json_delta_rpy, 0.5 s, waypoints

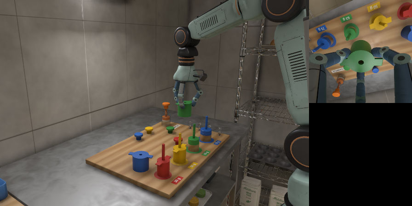R 407 -60 226, 0 0 -100, 70 72 0, 48, tips 0 -31 146, 28 16 146, -28 17 146. Base. Camera -92 721 477, 62 -74 -26, -76 -64 0

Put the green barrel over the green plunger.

{"arm": {"position": {"x": -24.2, "y": -35.1, "z": -39.0}, "rotation": {"roll": 0.1, "pitch": 0.3, "yaw": 19.2}, "grip": 0.23, "thumb": {"thumb_x": 0.0, "thumb_y": 12.6, "thumb_z": -4.3}, "index": {"index_x": -16.1, "index_y": -9.0, "index_z": -6.3}, "middle": {"middle_x": 16.0, "middle_y": -9.1, "middle_z": -6.0}}, "base": {"forward": -0.2, "left": 0.2, "turn_left": 0.0}}
